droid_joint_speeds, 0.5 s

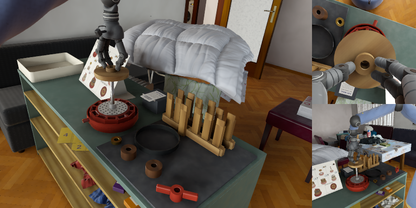R joints 122 -1 -109 93 -69 31 77, 690 210 275, 0 0 -100, -29 96 0, 36, tips 0 -30 176, 15 31 178, -15 26 177. Torso joints 603. Base. Camera 229 -636 600, 57 68 -47, 78 -62 6

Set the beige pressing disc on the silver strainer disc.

[-0.19, -0.03, -0.11, 0.05, 0.12, -0.22, 0.07, 0.87, 0.000, 0.000, 0.000, 0.000, 0.000, 0.000, 0.000, 0.000, 0.000, 0.000, 0.000, 0.000, 0.000]
